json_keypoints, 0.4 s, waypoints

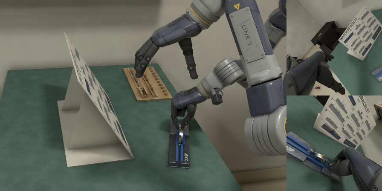R 408 23 40, 7 -12 -99, 100 2 7, 0, tips 15 41 124, 16 56 125, 6 44 67, -10 41 59, -22 41 54. L 437 322 341, 0 0 -100, -100 0 0, 96, tips 15 12 123, 21 -106 124, 4 -106 125, -13 -107 122, -28 -104 102. Base. Camera 370 1132 676, 13 -89 -44, -99 -16 3
{"right": {"points": [399.8, 37.5, 159.0, 398.0, 23.0, 39.5, 418.0, 23.4, 40.9], "thumb": [15.2, 40.6, 124.4], "index": [16.3, 56.5, 125.1], "middle": [6.5, 43.8, 66.7], "ring": [-10.4, 41.5, 59.2], "little": [-21.9, 40.8, 54.0]}, "left": {"points": [436.9, 321.9, 461.3, 379.2, 321.7, 341.2, 495.2, 321.6, 341.4], "thumb": [15.0, 12.0, 123.1], "index": [21.1, -105.7, 124.2], "middle": [4.0, -106.2, 125.3], "ring": [-12.5, -106.9, 121.5], "little": [-28.1, -104.4, 102.2]}, "base": [0.0, 0.0, 0.000]}

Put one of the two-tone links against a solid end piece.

{"right": {"points": [398.9, 44.1, 158.0, 397.1, 29.5, 38.5, 417.1, 30.0, 39.8], "thumb": [16.2, 46.7, 122.7], "index": [17.1, 51.2, 123.3], "middle": [6.4, 43.7, 66.5], "ring": [-10.5, 41.6, 59.0], "little": [-21.5, 40.7, 54.3]}, "left": {"points": [437.0, 322.0, 461.3, 379.2, 321.9, 341.1, 495.2, 321.8, 341.4]}, "base": [0.1, 0.0, 0.000]}
